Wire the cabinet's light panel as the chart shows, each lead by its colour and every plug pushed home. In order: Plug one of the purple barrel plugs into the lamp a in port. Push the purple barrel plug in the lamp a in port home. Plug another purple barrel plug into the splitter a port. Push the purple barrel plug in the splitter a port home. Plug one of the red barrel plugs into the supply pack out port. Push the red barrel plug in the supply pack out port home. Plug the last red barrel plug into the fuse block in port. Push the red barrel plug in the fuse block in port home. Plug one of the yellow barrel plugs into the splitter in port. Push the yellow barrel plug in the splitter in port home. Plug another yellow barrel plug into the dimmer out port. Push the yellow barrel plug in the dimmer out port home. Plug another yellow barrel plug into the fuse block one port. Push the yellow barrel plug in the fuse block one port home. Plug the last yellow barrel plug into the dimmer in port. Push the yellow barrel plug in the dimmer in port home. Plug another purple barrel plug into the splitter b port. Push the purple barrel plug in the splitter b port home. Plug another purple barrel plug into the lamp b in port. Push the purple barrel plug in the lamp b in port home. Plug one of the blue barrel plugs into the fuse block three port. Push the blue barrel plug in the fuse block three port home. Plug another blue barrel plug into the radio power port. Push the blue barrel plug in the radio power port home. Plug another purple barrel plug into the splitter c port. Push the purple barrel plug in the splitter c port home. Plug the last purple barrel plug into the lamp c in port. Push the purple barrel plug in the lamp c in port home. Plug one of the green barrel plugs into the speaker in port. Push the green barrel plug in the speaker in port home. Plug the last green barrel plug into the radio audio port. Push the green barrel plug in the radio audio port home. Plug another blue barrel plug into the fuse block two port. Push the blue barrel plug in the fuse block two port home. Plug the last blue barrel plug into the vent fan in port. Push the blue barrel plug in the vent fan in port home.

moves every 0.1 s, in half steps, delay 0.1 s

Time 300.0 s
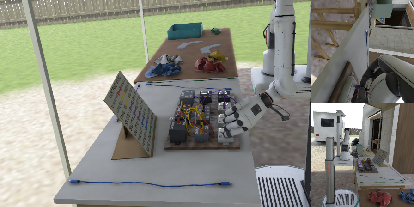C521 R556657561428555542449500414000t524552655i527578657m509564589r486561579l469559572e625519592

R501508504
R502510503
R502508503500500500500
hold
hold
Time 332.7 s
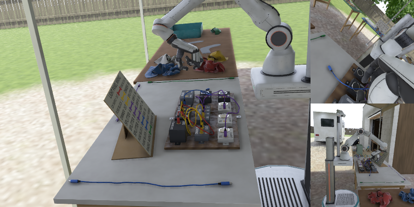C521 R538629698503600491599496488010t524544655i525590656m509561605r486557594l470556585e587517671

R540534562522530496500
R540542562522532496500
R538548559520530497500
R533556552519528496500
R531564546519526496500
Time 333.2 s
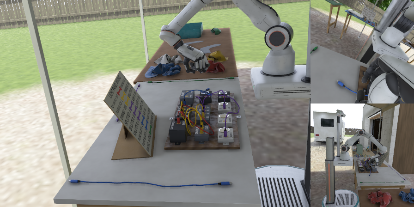C521 R550641718508599511590498456010t524544655i525590656m509561605r486557594l470556585e587520679

R523568535515520497500
R517562523510514497500
R510548510
R505530504
R503514500
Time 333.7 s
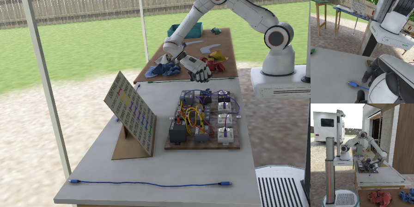C521 R555658726514597519582499443010t524544655i525590656m509561605r486557594l470556585e582529687

R502502499501500502500
hold
hold
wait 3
R500498497
hold
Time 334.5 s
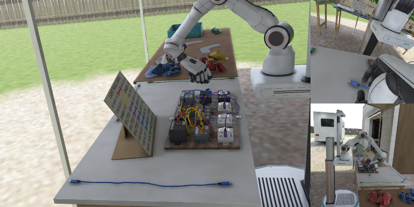C521 R555659726514597520583500444010t524544655i525590656m509561605r486557594l470556585e582530687

hold
hold
R519520499500496500500
R536540498500490500500
R543550498500488500500
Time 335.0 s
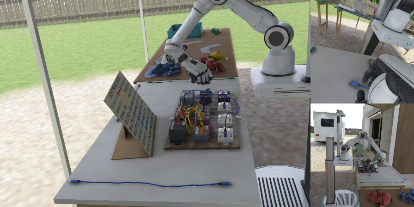C521 R557662725513597520584500445010t524544655i525590656m509561605r486557594l470556585e582530687

R538544497498488501500
R525530497
R510516497
R503510498
R503510498
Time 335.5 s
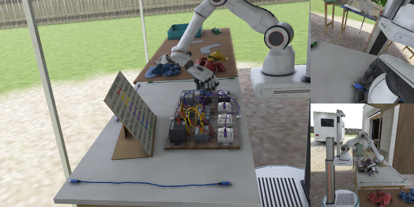C521 R563671725512597520587500451010t524544655i525590656m509561605r486557594l470556585e581531688

hold
Rt500499500
R503500500
hold
hold
R502502499t500499501
hold
Ri499499501
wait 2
Rt500504501i501495501
hold
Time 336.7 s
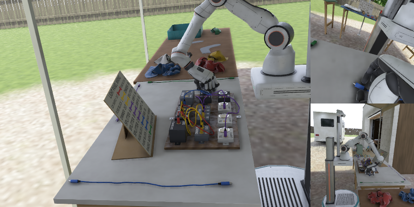C521 R564672725512597520587500451010t524544654i525589656m509561605r486557594l470556585e581532689

Rt500504500i501495500
Rt499503500i500495500
Rt500502500i500495500
Rt500502500i500495500
Rt500503500i501495500
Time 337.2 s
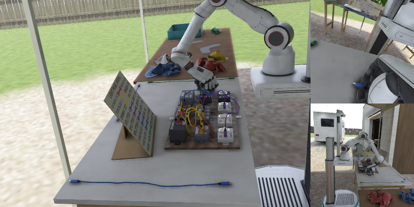C521 R563672725512597520587500451001t524549654i526582657m509561605r486557594l470556585e581532689

Rt500500499i500498499
Rt500504498i501496497m500501497r500500496l501500497
Rt501508496i501492495m500499495
Rt501509497m500500495r500500496l501501496
Rt501509497i501491496m500500495r500500496l501501496
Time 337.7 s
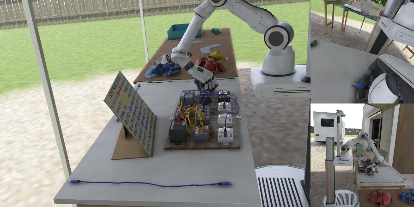C521 R563672725512597520587500451000t525550653i526579655m509562603r486557591l470556582e581532689

R502500499t501509497m500500495r500500496
Rt501509497m500500496r500500496l500501497
R502498499m500500496r500501496l500501497
R502496499m500500496r499501496l500501497
R502490499t501508498i502493497m500500496r499501496l500501497
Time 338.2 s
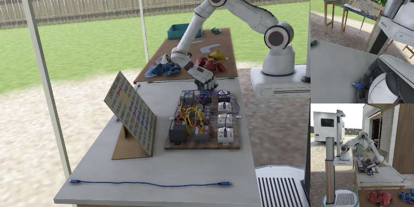C521 R563672725512597520587500451000t525551653i526579656m509561595r486557585l470558577e581532689

R503482500t501504499i501496498m500501496r499501496l500501497
R502478499t501503499i501497499m500501497l500501497
R498476494i500496498m500502498r500502498
R496474491m500502498
R499472491r500502499
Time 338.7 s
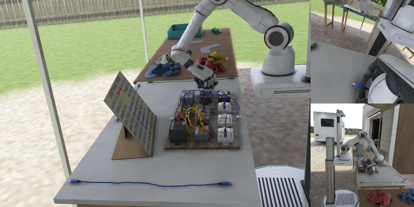C521 R563668725511597520587500451000t525550654i526579657m509563590r486559580l469559573e582530688

R500480493
hold
hold
hold
R495484504501502504500
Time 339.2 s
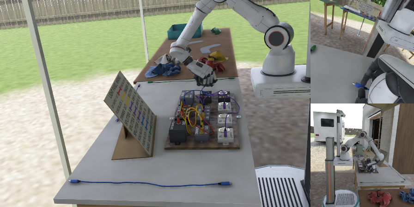C521 R562664723512597520587500451000t525550654i526579656m509564589r486560580l469559572e583528686

R486468505500506510500
R474446509497512520500
R465430513497514527500
R457416516496514532500
R455412516496514532500
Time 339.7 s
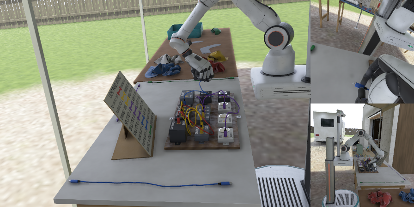C521 R556654725500598519583511445000t525550654i526579656m509564588r486560580l469559572e590520684

R450410517498512534500t500506498i501495498
R449414512498510534500i501494497
R444414508496508535500t501508497i502493496
R442422505496506532500t501506498i501493497
R436426500496504532500t501507497i501493496
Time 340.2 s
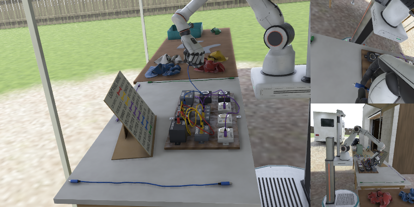C521 R542632729474595518570531436000t524551654i526579657m509564588r486560580l469559572e604509680

R429430495495500531500t502508497i501492496
R424436491495498531500t502509496i502491495
R419446485494496529500
R415450478494494529500t502510496i502490495
R414458474493494528500
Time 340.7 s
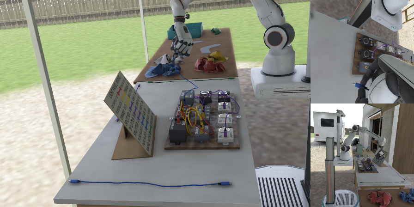C521 R519611728447584515557548433000t524551654i526579656m509564588r486560580l469559572e607506677

R410466469492494526500
R410474464489492525500
R417484454489490525500
R428492446488490521500
R453506433485492516500
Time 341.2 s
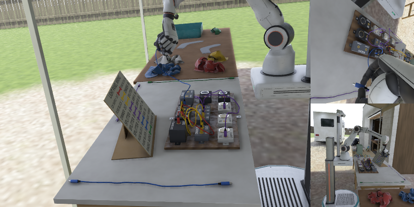C521 R493602718429571504550554432000t524551654i526579656m509564588r486560580l469559572e601510678

R485522425480494510500
R522536422476498505500
R549546425474502502500
R567552429472506498500
R573552437472508496500
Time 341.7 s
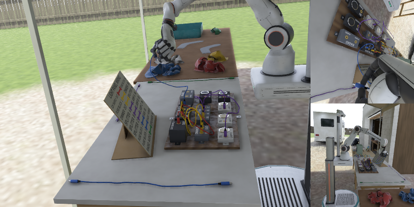C521 R491609699424565490548544424000t524551654i526579656m509564588r486560580l469559572e602509676

R575554440472510493500
R578558443471512491500
R578560448471514491500
R574560456473516490500
R568562465475518489500
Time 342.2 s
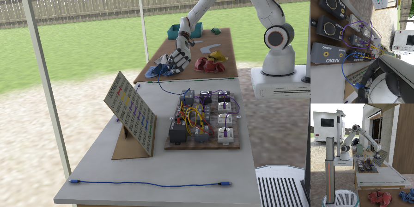C521 R510623683426565483539521410000t524551654i526579656m509564588r486560580l469559572e607506675

R562562472477516489500
R545560480482512493500
R531560485487510492500
R513556491494506495500
R505548494
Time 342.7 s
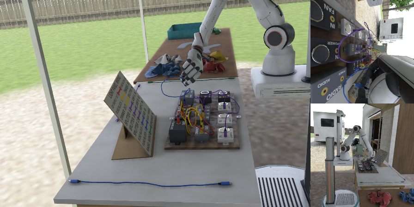C521 R524640676428567482526501403000t524551654i526579656m509564588r486560580l469559572e604509681

R501536494499500498500
R500522497
Rt501508497i501491496
R500500500t501505498i501494497r499501499
Rt501504499i501495498
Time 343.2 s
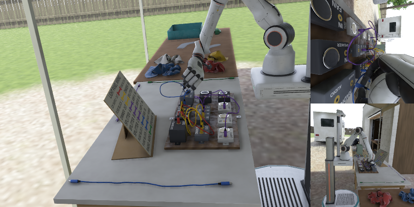C521 R524649675429568481525499403000t524551654i526579656m509564588r486560580l469559572e599514685

R502498499501500502500
hold
hold
hold
R502500499
R499504496
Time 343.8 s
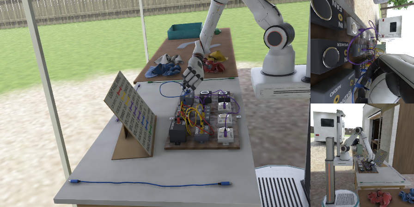C521 R524649675428567481525500403000t524550655i526579657m509564588r485561579l469559572e599514684

R496506491
R493506490
R493506490
R493508490
R497508492
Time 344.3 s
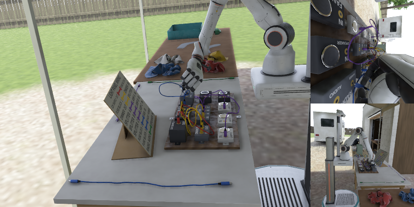C521 R522651673429567481525500403000t524550655i526579657m509564588r485561579l469559572e598515684

R507502500497500510500
R518496507494500519500
R523496511494500522500t501506497i501493497
R521500509494500519500t501507497
R514502505497500512500t501509497i501491496
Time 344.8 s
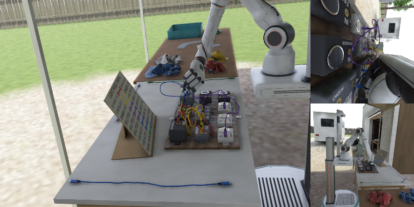C521 R524651673422559480525500403000t524550655i526579657m509564588r485561579l469559572e598517688

R507504502t501510496i502490495
R503504500t502510496
Rt502511495i502489494
hold
hold
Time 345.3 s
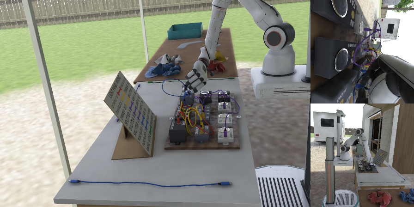C521 R525651674419554479525500403000t524552654i526579657m509564588r485561579l469559572e598518690

R503502500
R504504502
R504506502
R504508502
R503508500
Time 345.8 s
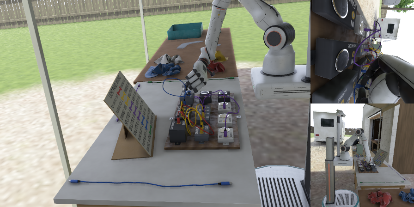C521 R525651674419554479525500403000t523552654i526579657m509564588r485561579l469559572e598518691

hold
hold
R503502500t503515493i503484491m500500501r500500501
R503500500t503516492i503483490
Rt503512494i503489493m500498504r500499502l501499502
Rt502502498i500499497m500499508r500497508l501498505
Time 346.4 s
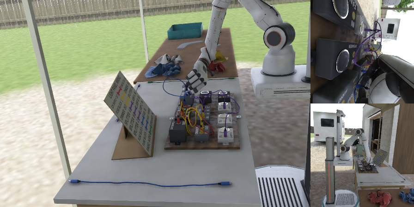C521 R526651674419554479525500403000t523552654i527579657m509564589r485561580l469559572e598518691

Rt502495501i492506499m499498514r500499508l502496508
Rt502494501i496507500m499499513r500499506l501497509
Rt501494502i498507501m500500508r500500503
R502498499t500497501i498503501m500500503r500500503l500501504
Rt500499500r500500503l500500502
